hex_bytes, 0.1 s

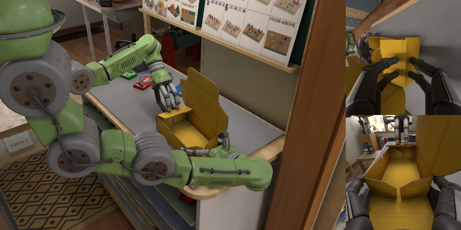R 87 675 806, -50 28 82, 86 0 52, 126, tips 18 -81 140, 18 61 147, -18 61 147, -18 -81 141. L -22 637 980, 32 75 -57, -36 66 67, 22, tips 18 19 147, 18 -18 146, -18 -18 146, -18 19 146. Base. Camera 718, -1 56 83, 100 2 0

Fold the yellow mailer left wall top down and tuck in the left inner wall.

80A8027FD80080080000F8007EF7FE8008127FF8008008008007F37FD7FC80F7ED7D07FE80BD9A800800800800800800800800800800800800800800800
